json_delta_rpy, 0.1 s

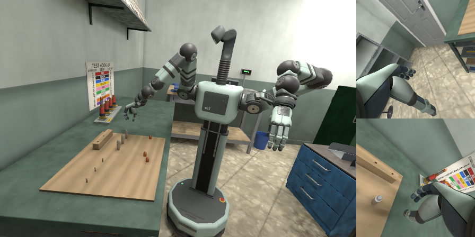R 375 -424 107, 1 -2 -100, 4 -100 2, 30, tips 13 18 104, 20 60 105, 5 61 105, -8 34 55. L 504 267 243, 0 0 -100, -100 0 0, 81, tips 13 10 103, 18 -89 104, 3 -89 105, -11 -90 102. Base. Camera 1077 158 455, -87 -35 -34, -41 91 11

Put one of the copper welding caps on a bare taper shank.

{"right": {"position": {"x": 13.3, "y": 19.9, "z": -3.1}, "rotation": {"roll": 0.3, "pitch": -0.3, "yaw": 1.2}, "grip": 0.38}}
